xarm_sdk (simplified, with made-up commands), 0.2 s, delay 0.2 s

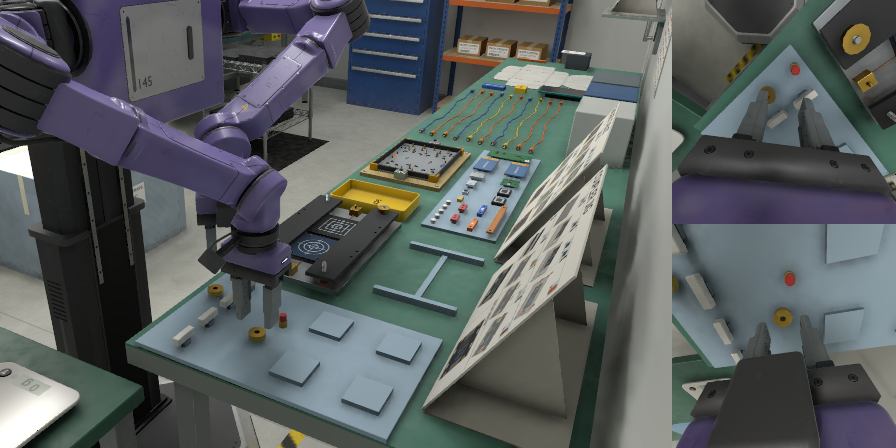R 414 -170 58, 0 0 -100, 100 0 0, 40. L 289 -70 77, 0 1 -100, 80 60 0, 40. Base. Camera 846 -834 597, -38 82 -44, 90 44 4
right.set_servo_cartesian([413.6, -170.4, 57.8, 179.8, -0.2, 90.2])
right.set_gripper_position(365)
left.set_servo_cartesian([289.2, -69.5, 76.9, 179.7, -0.5, 127.1])
left.set_gripper_position(362)
base.move(0.0, 0.0, 0.0)

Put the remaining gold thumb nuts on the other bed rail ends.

right.set_servo_cartesian([413.6, -170.0, 58.0, 179.8, -0.2, 90.2])
left.set_servo_cartesian([279.8, -96.4, 59.0, 180.0, 0.2, 135.1])
base.move(-0.1, 0.0, 0.0)
